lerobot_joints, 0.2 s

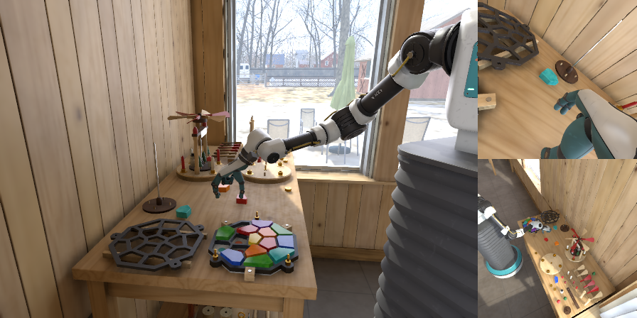R joints -9 49 87 27 -47 38, 397 -567 61, 0 0 -100, 87 -50 0, 68, tips 15 5 125, 24 88 126, 6 88 125, -10 41 66, -21 39 60. Torso joints 461. Base. Camera 752 351 489, -38 -88 -29, -92 39 0
{"j1.pos": -9.3, "j2.pos": 49.0, "j3.pos": 86.6, "j4.pos": 26.9, "j5.pos": -46.7, "j6.pos": 38.1, "grip.pos": 71, "thumb_x.pos": 14.7, "thumb_y.pos": 5.4, "thumb_z.pos": 124.6, "index_x.pos": 23.9, "index_y.pos": 88.2, "index_z.pos": 125.7, "middle_x.pos": 5.9, "middle_y.pos": 88.3, "middle_z.pos": 125.2, "ring_x.pos": -9.6, "ring_y.pos": 40.7, "ring_z.pos": 65.6, "little_x.pos": -21.1, "little_y.pos": 38.8, "little_z.pos": 59.7, "t1.pos": 461.3, "forward.pos": 0.0, "left.pos": 0.0, "turn_left.pos": 0.0}

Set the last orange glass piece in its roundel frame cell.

{"j1.pos": -9.3, "j2.pos": 49.0, "j3.pos": 86.7, "j4.pos": 26.8, "j5.pos": -46.8, "j6.pos": 38.2, "grip.pos": 71, "thumb_x.pos": 14.7, "thumb_y.pos": 5.7, "thumb_z.pos": 124.6, "index_x.pos": 23.8, "index_y.pos": 88.4, "index_z.pos": 125.6, "middle_x.pos": 5.9, "middle_y.pos": 88.9, "middle_z.pos": 125.2, "ring_x.pos": -9.7, "ring_y.pos": 40.7, "ring_z.pos": 65.7, "little_x.pos": -20.9, "little_y.pos": 38.8, "little_z.pos": 59.7, "t1.pos": 461.3, "forward.pos": -7.6, "left.pos": -38.0, "turn_left.pos": 0.0}
